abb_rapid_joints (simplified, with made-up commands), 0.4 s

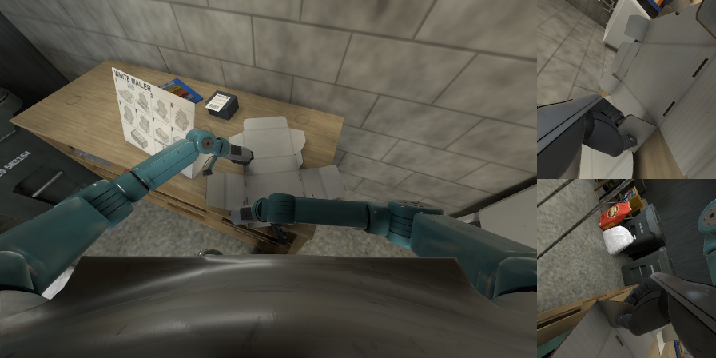R joints 38 18 -86 104 22 -48 -14, 303 80 47, 40 4 -92, -12 99 0, 0, tips 16 41 124, 21 52 124, 4 53 125. L joints 43 25 -57 73 67 -47 -62, 519 102 50, 32 4 -95, -11 99 1, 0, tips 15 -41 124, 22 -52 126, 5 -53 124. Torso joints 449. Base. Head 0 60. Camera 96 0 640, 51 0 -86, 0 -100 0
T_ROB_R: MoveAbsJ [38.2,17.9,-86.4,103.8,22.1,-47.9,-14.0], v10, fine, tool0;
T_ROB_R: g_MoveTo 0.0;
T_ROB_R: Set_thumb [16.3,40.5,123.6];
T_ROB_R: Set_index [20.8,52.2,124.5];
T_ROB_R: Set_middle [4.1,53.2,125.4];
T_ROB_L: MoveAbsJ [42.5,25.5,-56.9,73.4,66.7,-46.5,-61.8], v10, fine, tool0;
T_ROB_L: g_MoveTo 0.0;
T_ROB_L: Set_thumb [14.8,-40.6,123.7];
T_ROB_L: Set_index [21.6,-52.3,125.7];
T_ROB_L: Set_middle [5.2,-52.8,124.3];
Set_torso [449.4];
Set_base [0.0,0.0,0.0];
Set_head [0.1,59.6];

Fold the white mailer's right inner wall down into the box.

T_ROB_R: MoveAbsJ [42.9,16.9,-85.8,98.1,29.0,-44.6,-17.8], v100, fine, tool0;
T_ROB_R: Set_thumb [19.1,66.3,111.5];
T_ROB_R: Set_index [19.7,36.2,116.3];
T_ROB_R: Set_middle [4.7,42.9,119.9];
T_ROB_L: MoveAbsJ [39.3,28.9,-57.4,82.5,64.1,-48.7,-54.6], v100, fine, tool0;
T_ROB_L: Set_thumb [19.5,-68.5,110.6];
T_ROB_L: Set_index [18.9,-31.6,115.6];
T_ROB_L: Set_middle [5.1,-45.0,120.6];
Set_base [-0.1,0.1,0.0];
